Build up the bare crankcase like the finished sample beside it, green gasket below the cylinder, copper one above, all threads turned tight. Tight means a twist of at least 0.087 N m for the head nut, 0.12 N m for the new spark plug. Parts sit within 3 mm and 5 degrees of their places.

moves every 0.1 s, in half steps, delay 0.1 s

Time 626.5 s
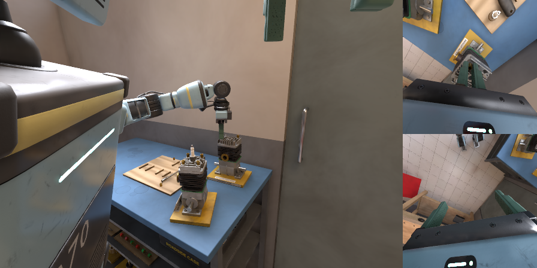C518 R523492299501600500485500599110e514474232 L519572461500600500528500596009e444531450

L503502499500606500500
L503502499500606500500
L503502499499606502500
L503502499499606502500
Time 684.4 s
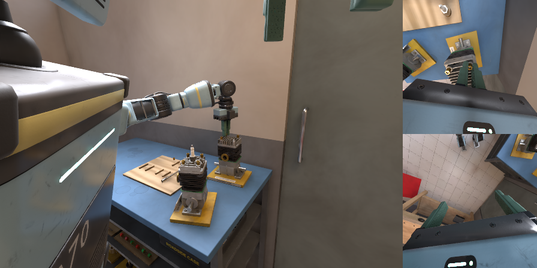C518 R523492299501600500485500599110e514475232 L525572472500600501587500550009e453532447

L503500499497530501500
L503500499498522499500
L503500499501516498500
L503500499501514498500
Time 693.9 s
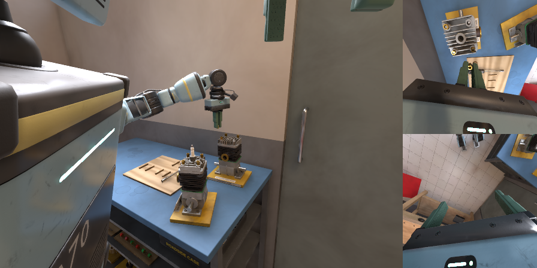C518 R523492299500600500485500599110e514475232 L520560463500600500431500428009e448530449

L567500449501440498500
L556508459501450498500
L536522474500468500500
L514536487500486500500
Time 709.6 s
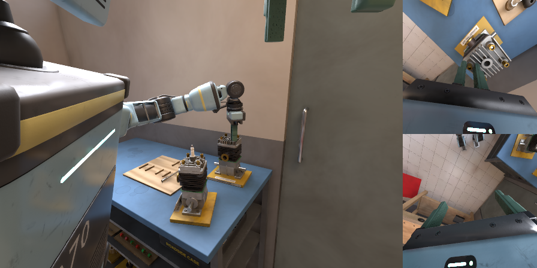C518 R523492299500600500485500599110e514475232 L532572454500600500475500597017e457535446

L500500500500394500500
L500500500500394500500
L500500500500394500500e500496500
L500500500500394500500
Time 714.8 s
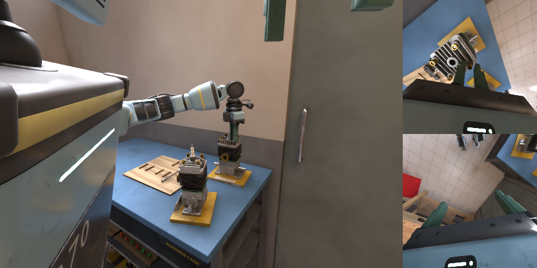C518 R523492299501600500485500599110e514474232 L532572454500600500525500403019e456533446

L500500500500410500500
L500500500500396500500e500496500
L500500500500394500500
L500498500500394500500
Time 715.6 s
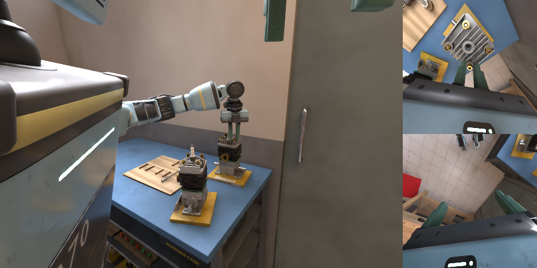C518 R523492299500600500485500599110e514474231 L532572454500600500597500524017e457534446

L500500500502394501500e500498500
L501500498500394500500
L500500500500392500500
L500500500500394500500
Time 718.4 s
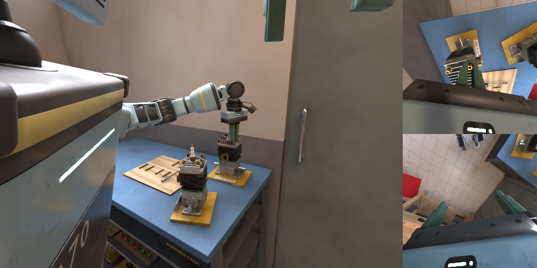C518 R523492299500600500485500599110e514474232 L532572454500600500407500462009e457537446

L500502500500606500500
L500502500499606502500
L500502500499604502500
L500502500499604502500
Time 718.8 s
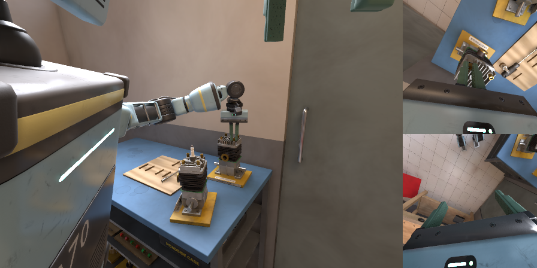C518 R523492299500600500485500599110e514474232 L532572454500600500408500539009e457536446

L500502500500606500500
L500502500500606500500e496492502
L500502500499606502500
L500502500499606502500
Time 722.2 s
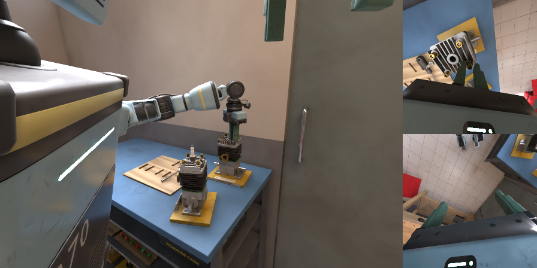C518 R523492299501600500485500599110e514474231 L532572454500600500559500420017e457534446

L500500500500394500500
L500498500502394501500
L500498500502394501500
L500502500500394500500
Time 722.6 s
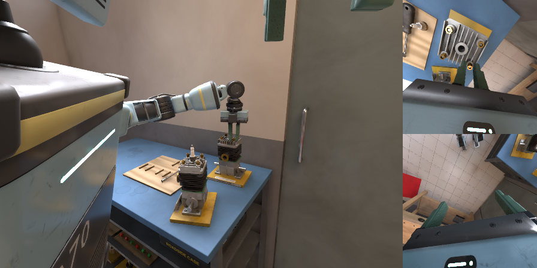C518 R523492299501600500485500599110e514474232 L532572454500600500599500487017e457534446

L500502500501392498500
L500500500501392498500
L500500500500394500500e500496500
L500500500500394500500
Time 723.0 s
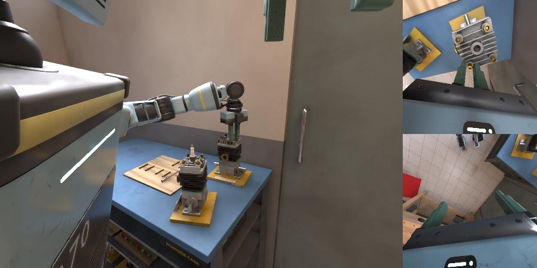C518 R523492299500600500485500599110e514475232 L532573454500600500578500562017e457534446

L500500500500394500500
L500502500500394500500
L500500500500394500500
L500500500500394500500
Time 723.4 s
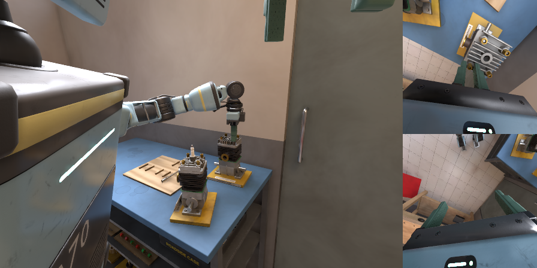C518 R523492299500600500485500599110e514474232 L532572454500600500509500600017e457535446

L500500500500394500500
L500500500500392500500e500498500
L500500500500392500500
L500498500500394500500
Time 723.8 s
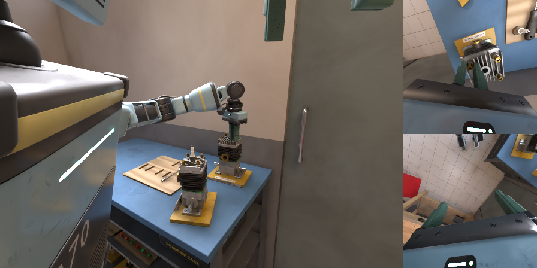C518 R523492299501600500485500599110e514474232 L532572454500600500434500575017e457535446

L500500500500394500500
L500500500500394500500
L500502500500394500500
L500500500502392501500e500498500
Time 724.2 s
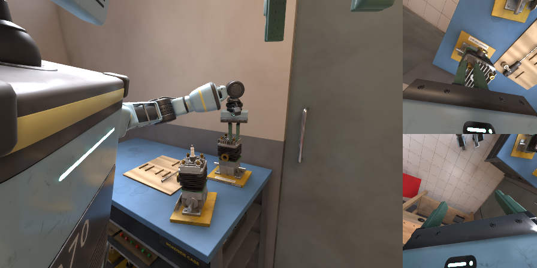C518 R523492299500600500485500599110e514474231 L532573454500600500400500506017e457537445

L500500500502392501500
L500498500501394498500
L500500500501408498500
L500500500500446500500
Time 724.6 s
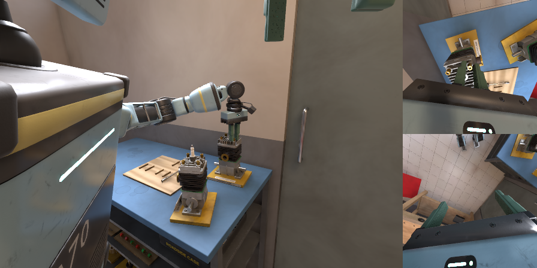C518 R523492299500600500485500599110e514474232 L532572454500600500424500435017e457537446

hold
L500500500
L500500500500500500483
hold
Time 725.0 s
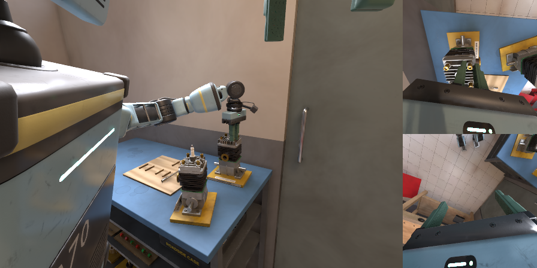C518 R523492299500600500485500599110e514474232 L532572454500600500430500429014e458537445

L500502500
hold
L500502500500514500500
L500502500500552500500
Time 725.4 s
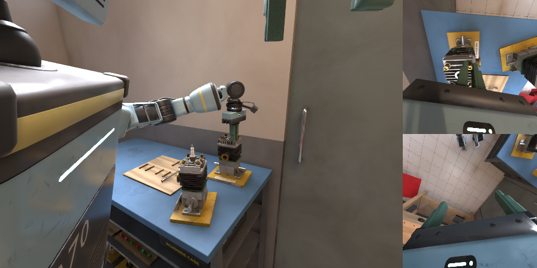C518 R523492299501600500485500599110e514474232 L532572454500600500427500432009e458537445

L500502500500586500500
L500502500500598500500
L500502500500602500500e496492502
L500502500499602502500
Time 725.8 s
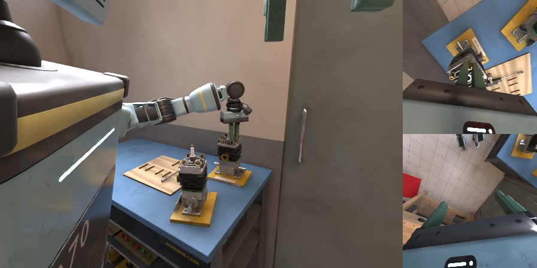C518 R523492299500600500485500599110e514474232 L532572454500600500400500494009e457536446

L500502500499602502500
L500502500499602502500
L500502500500600500500
L500502500500600500500
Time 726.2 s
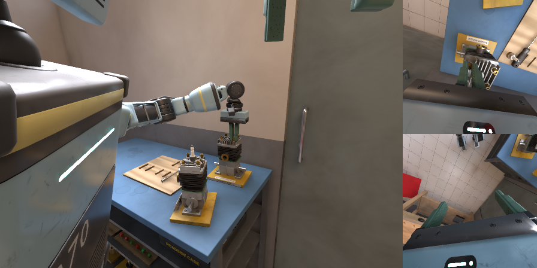C518 R523492299500600500485500599110e514474232 L532572454500600500424500565009e457536446

L500502500499602502500
L500502500499602502500e499492502
L500502500499602502500
L500502500499600502500
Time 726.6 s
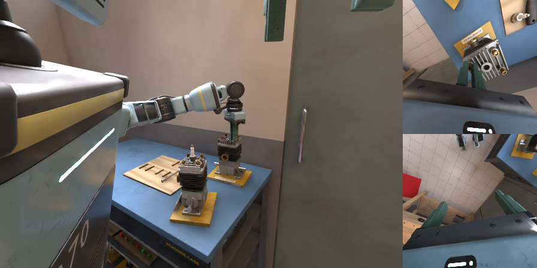C518 R523492299500600500485500599110e514475232 L532572454500600500491500600009e457535446

L500502500500600500500
L500502500500602500500
L500500500499602502500
L500500500499602502500
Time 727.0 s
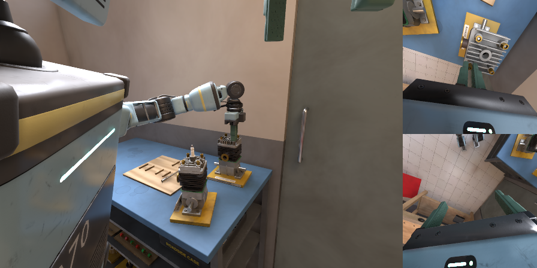C518 R523492299500600500485500599110e514475232 L532573454500600500562500579009e457535446

L500500500500594500500
L500500500500570500500e495492501
L500500500500548500500
L500500500500540500500
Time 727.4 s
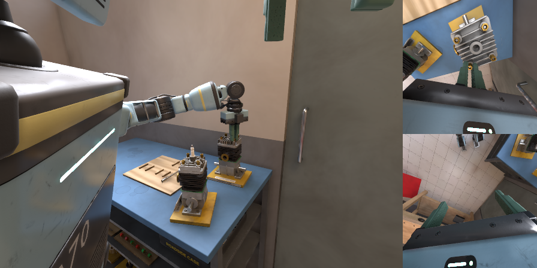C518 R523492299501600500485500599110e514474232 L532573454500600500594500534009e457534446

L500500500500536500500
L500500500500528500500
L500500500500520500500
L500500500500516500500
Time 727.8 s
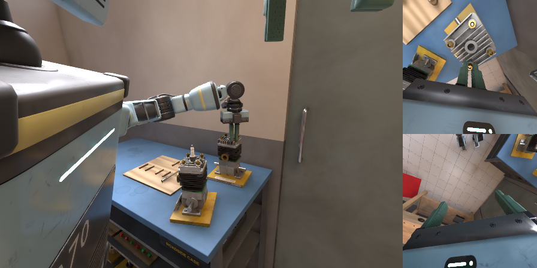C518 R523492299500600500485500599110e514474232 L532573454500600500599500513009e457534446

L500500500500514500500
L500500500500512500500
L500500500500508500500
L500500500500506500500
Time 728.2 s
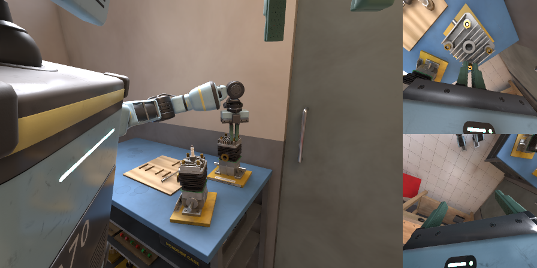C518 R523492299501600500485500599110e514474232 L532573454500600500600500505009e456534446

L500500500500506500500
L500500500499506502500
L500500500499506502500
L500500500500506500500
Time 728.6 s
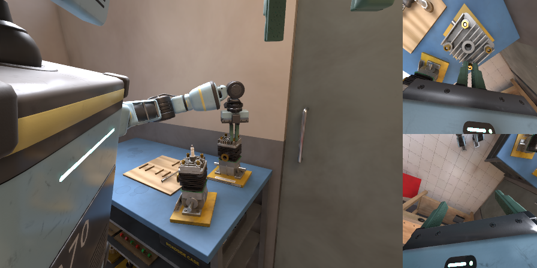C518 R523492299501600500485500599110e514474232 L532573454500600500600500502009e457534446

L500500500500506500500
L500500500500506500500
L500500500500506500500
L500500500500506500500
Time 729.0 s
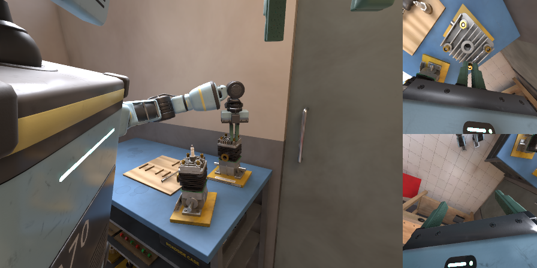C518 R523492299501600500485500599110e514474232 L532573454500600500600500497009e457534446

L500500500500506500500
L500500500500498500500
hold
hold
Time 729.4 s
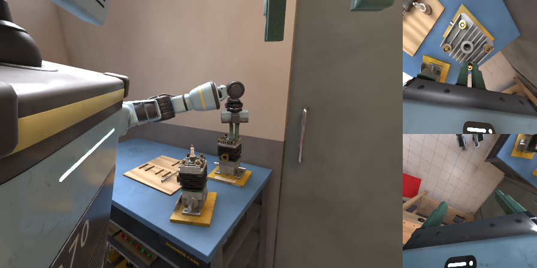C518 R523492299501600500485500599110e514474232 L532573454500600500600500497009e457534446

hold
hold
L500500500500500500512
hold
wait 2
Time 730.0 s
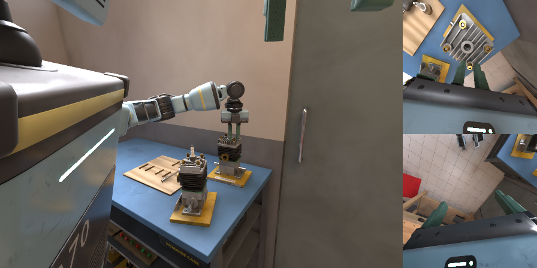C518 R523492299500600500485500599110e514474232 L532573454500600500600500497021e457534446

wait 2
L500480500
L494462503500498500500
L476460514500492500500
L455472525500486500500
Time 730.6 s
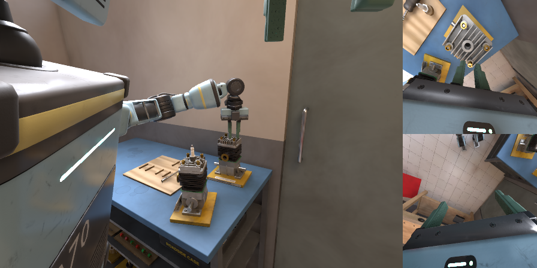C518 R523492299500600500485500599110e514474232 L531567454500600500600500499021e455532447

L447490532500482500500
L448510530500482500500
L466526519500488500500
L483534509500494500500
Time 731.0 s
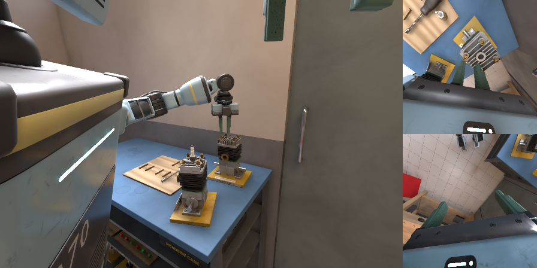C518 R523492299500600500485500599110e514474232 L520567460500600500599500511021e445531449

L495530501
L499522502
hold
L500504500
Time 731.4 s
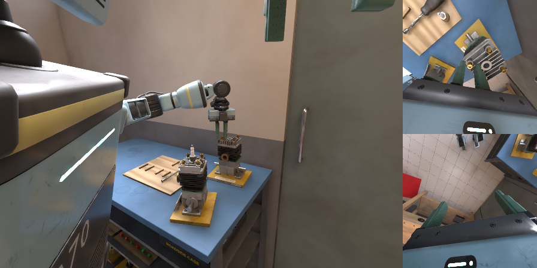C518 R523492299500600500485500599110e514474232 L519572461500600500599500513021e444532450

L500500500500500500479
hold
L500500500
hold
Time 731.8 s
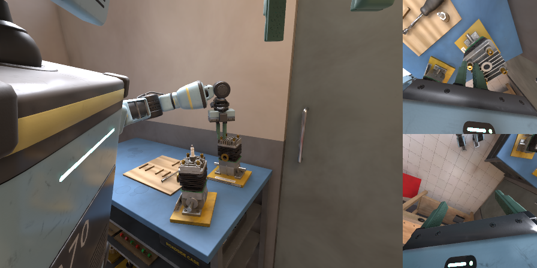C518 R523492299501600500485500599110e514474232 L519573461500600500599500513010e444532450

hold
hold
L500500500500508500500
L500500500500514500500
L500500500500516500500
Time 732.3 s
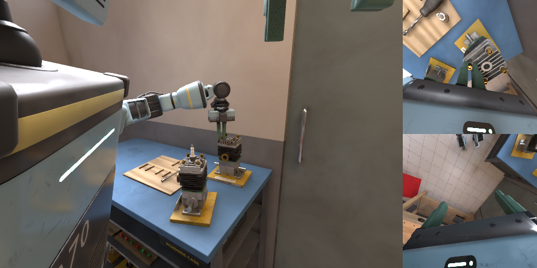C518 R523492299500600500485500599110e514474232 L519573461500600500600500509009e444532450

L500500500500516500500
L500500500500512500500
L500500500500508500500
L500500500499506502500
